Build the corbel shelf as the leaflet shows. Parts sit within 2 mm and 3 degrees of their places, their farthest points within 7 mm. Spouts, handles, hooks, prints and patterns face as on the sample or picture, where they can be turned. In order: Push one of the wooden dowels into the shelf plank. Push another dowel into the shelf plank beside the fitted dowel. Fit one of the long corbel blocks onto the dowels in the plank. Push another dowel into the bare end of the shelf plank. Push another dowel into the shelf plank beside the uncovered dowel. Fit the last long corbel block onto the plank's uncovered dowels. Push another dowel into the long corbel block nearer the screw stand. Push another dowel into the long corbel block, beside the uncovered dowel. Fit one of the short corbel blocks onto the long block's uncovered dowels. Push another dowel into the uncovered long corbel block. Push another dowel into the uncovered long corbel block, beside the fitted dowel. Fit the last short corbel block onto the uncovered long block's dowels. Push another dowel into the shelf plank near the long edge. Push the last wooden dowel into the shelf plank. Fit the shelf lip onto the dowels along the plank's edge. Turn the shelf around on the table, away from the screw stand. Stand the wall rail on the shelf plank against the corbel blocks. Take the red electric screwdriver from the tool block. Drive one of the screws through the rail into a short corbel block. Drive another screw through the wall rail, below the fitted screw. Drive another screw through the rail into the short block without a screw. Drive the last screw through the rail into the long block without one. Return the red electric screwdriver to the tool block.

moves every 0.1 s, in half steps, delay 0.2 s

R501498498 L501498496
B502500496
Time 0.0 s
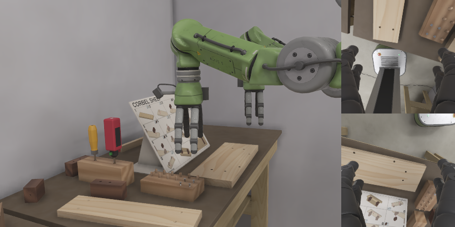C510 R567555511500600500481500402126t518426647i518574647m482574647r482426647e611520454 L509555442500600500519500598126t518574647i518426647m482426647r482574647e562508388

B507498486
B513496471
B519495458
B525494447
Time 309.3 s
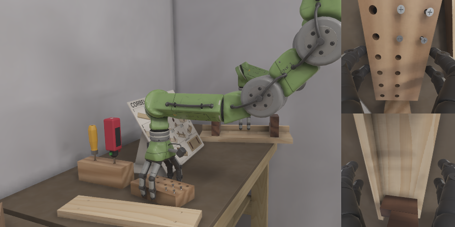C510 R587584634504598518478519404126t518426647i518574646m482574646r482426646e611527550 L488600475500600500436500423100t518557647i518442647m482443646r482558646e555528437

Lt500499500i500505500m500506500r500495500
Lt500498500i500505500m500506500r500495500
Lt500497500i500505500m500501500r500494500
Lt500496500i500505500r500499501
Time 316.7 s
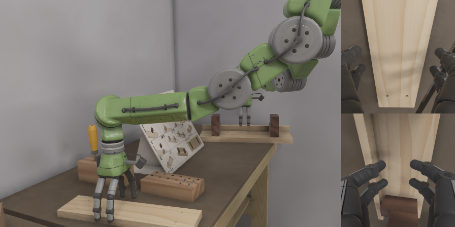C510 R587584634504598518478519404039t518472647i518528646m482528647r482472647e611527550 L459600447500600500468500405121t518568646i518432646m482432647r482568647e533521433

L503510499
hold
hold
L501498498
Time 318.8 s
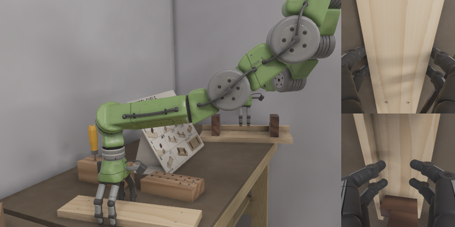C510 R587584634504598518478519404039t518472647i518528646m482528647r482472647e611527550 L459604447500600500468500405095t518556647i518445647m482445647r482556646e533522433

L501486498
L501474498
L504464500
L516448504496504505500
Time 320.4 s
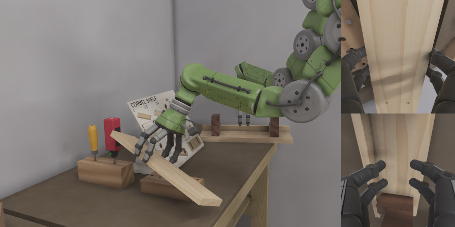C510 R585583631504598518481519404039t518472647i518528646m482528647r482472647e611528548 L485573468450586491441458431092t518554647i518446647m482446647r482554646e575529426

R444456421495482502500 L519474552494530532500
R443452418493480502500 L522470555490528532500e509498482
R443450420491478501500e487496478 L524466556488526532500e503496486
R443450420490478503500 L526466555487524534500
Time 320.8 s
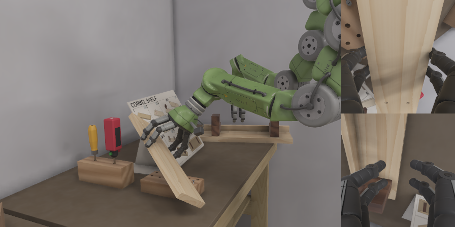C510 R574575616500599516493516402039t518472647i518528646m482528647r482472647e610530540 L488568480430571502439441447092t518554647i518446647m482446647r482554646e581531421

R443454418489478502500 L529470552486524536500
R443452418490478503500 L529472552486524536500
R442452416490478503500 L530478550487524534500
R440454415490478503500 L530484550489526534500
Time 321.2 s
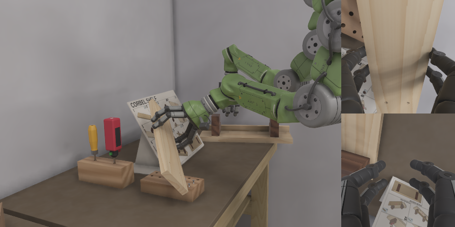C510 R561564599497599510509510401039t518472647i518528646m482528647r482472647e608529535 L493561493415551510449422465092t518554647i518446647m482446647r482554646e582531418

R440458417492478503500 L528492551490528532500
R440460417495478502500 L523502552489530530500
R440460417495476502500 L519508552489534528500
R438462416494476504500 L515514551490536526500
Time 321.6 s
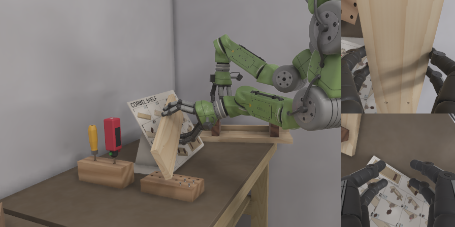C510 R548555580493600504525506403039t518472647i518528646m482528647r482472647e604525531 L499558505408530524465408481092t518554647i518446646m482446647r482554646e581532417

R435464418494476504500 L512520547491536524500
R434466419495478502500 L509526549493534525500
R432464421493478502500 L507528548494534526500
R429466424494478500500 L504528540495532524500
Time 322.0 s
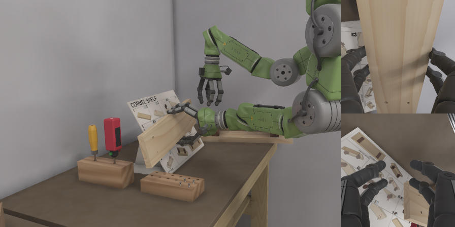C510 R534547563491600500542504409039t518472647i518528646m482528647r482472647e600519527 L502562517412515546481402495092t518554647i518446646m482446647r482554646e581534417

R426470425494478500500e464418486 L502526533497526520500e500508506
R426474425495480502500 L500520522499518515500
R427478423496480505500 L499510513501510509500
R427482421497480503500 L500504504500506504500
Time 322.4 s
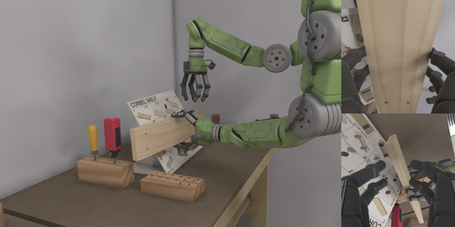C510 R518541546493600494556499417039t518472647i518528646m482528647r482472647e591507524 L503567526423502563497400500092t518554647i518446646m482446647r482554646e580537420

R428486419497480503500 L500498500499502502500
R429492417498480506500 L499498497
R432500421498482506500
R447516437498486506500
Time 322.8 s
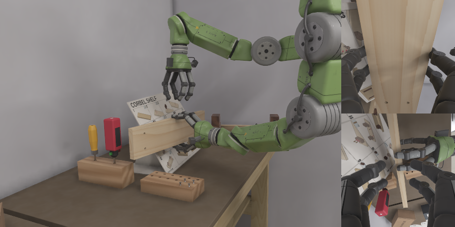C510 R502537529493599491568498427039t518472647i518528646m482528647r482472647e579500521 L503569528425500566500400500092t518554647i518446646m482446647r482554646e579538422

R465532457498490506500
R484530479 L503496499499500502500
R497520497
R502510501
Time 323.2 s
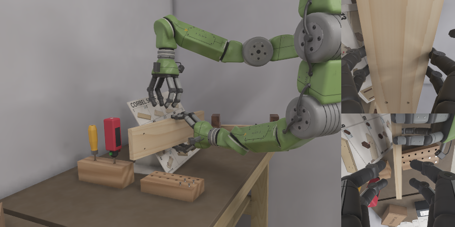C510 R491542516492599490575499434039t518472647i518528646m482528647r482472647e571501516 L503569528425500566499400500092t518554647i518446646m482446647r482554646e579538422

hold
hold
hold
hold
hold
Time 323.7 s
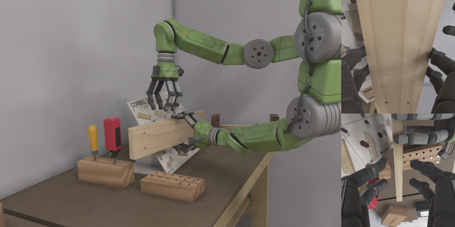C510 R491544516491599489575500434039t518472647i518528646m482528647r482472647e571503516 L503569528425500566500400500092t518554647i518446646m482446647r482554646e579538421

R504498501 L504496501
hold
hold
hold
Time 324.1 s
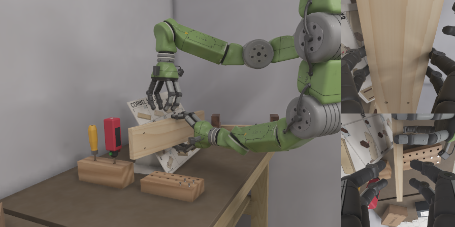C510 R491544516491599489575500434039t518472647i518528646m482528647r482472647e571503516 L503569528425500566500400500092t518554647i518446646m482446647r482554646e579538422

R503502499 L502498501
R503508499
R503516497
R503522497
R501528496
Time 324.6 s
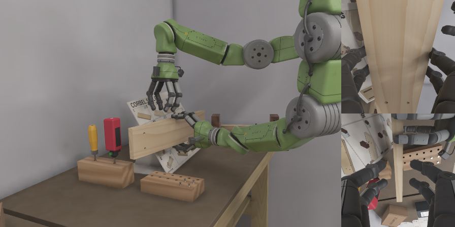C510 R491545516491599489575500434039t518472647i518528646m482528647r482472647e571503516 L503569528425500566500400500092t518554647i518446646m482446647r482554646e579538422

R500532496
R500536496
R500534496
R501526496502500501500
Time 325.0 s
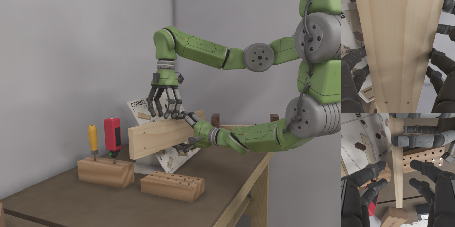C510 R491551516491599489575500434039t518472647i518528646m482528647r482472647e571506516 L503569528425500566500400500092t518554647i518446646m482446647r482554646e579538422

R501520496
R501514496500500500500
R501506498
R502502501
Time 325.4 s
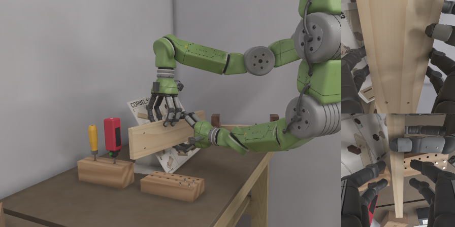C510 R490558515491599490575500434039t518472647i518528646m482528647r482472647e572508515 L503569528425500566500400500092t518554647i518446646m482446647r482554646e579538422

hold
hold
hold
Rt500505500i500496500m500495500r500505500
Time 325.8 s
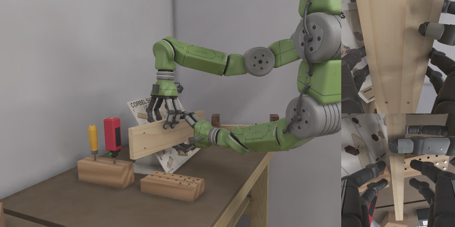C510 R490559515491599490575500434039t518472647i518528646m482528647r482472647e572509515 L503569528425500566500400500092t518554647i518446646m482446647r482554646e579538422

hold
Rt500505500i500496500m500495500r500505500
R503498499t500505500i500496500m500495500r500505500
Rt500505500i500496500m500495500r500505500
Rt500505500i500496500m500495500r500505500
